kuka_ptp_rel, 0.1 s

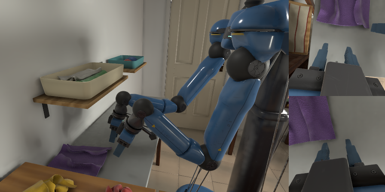R joints -33 33 76 -4 -95 26, 586 101 66, 24 8 -97, 12 -99 -5, 43. L joints 10 4 130 9 -109 -6, 490 257 131, 44 -7 -90, -2 -100 6, 43. Torso joints 632. Base. Camera 277 789 577, 20 -92 -35, -98 -22 2

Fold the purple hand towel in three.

R: PTP_REL {A1 0.38, A2 1.94, A3 -4.32, A4 0.85, A5 1.38, A6 -0.67}
L: PTP_REL {A1 -0.04, A2 -0.02, A3 0.08, A4 -0.03, A5 -0.03, A6 0.03}
